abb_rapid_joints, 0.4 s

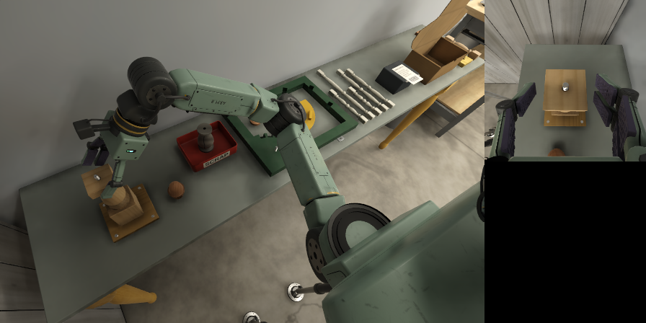R joints 19 92 -58 105 -76 78 -5, 600 384 218, -5 66 -75, 100 8 0, 82. Torso joints 618. Base. Camera 258 264 690, 43 -31 -85, -48 -87 8
MoveAbsJ [18.6,91.7,-58.3,104.8,-75.6,78.4,-4.7], vmax, fine, tool0;
g_MoveTo 82.3;
Set_torso [618.0];
Set_base [0.0,0.0,0.0];

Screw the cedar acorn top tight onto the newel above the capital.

MoveAbsJ [19.0,94.9,-59.4,100.6,-70.5,88.9,-13.5], vmax, fine, tool0;
Set_base [0.0,-0.1,0.0];
